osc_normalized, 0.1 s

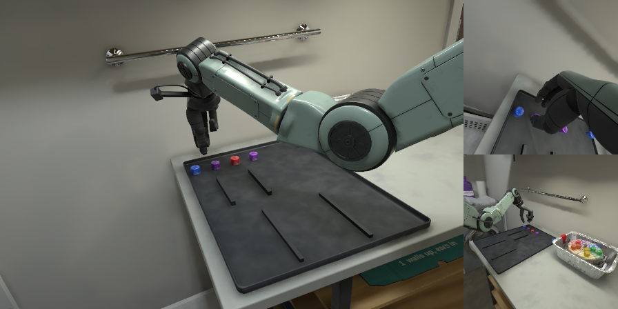R 614 538 87, 0 0 -100, 99 16 0, 30, tips 19 32 148, 31 81 150, 8 81 150, -13 48 79. Camera -122 405 386, 91 7 -41, 3 -99 -10

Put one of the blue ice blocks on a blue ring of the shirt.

[-0.021, 0.057, -0.009, 0.000, 0.000, 0.000, 0.49, 0.000, 0.000, 0.000, 0.000, 0.000, 0.000, 0.000, 0.000, 0.000, 0.000, 0.000, 0.000]
